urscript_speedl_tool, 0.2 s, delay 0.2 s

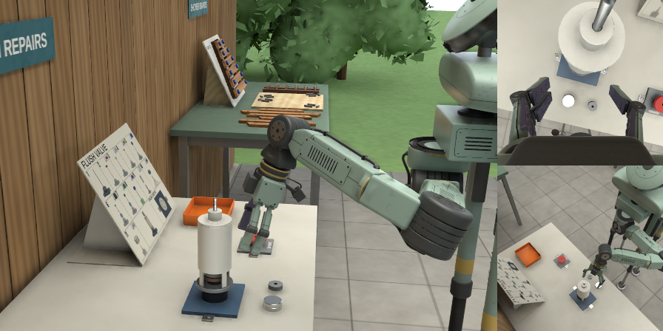R 5 534 1242, -34 94 0, -14 -5 99, 98. Base. Camera 691, 1 29 96, 100 -2 0

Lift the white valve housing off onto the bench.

speedl(in_tool([0.111, 0.009, 0.054, -0.09, 0.17, 0.39]), a=5)
rq_move(47)
set_base([0.000, 0.000, 0.00])
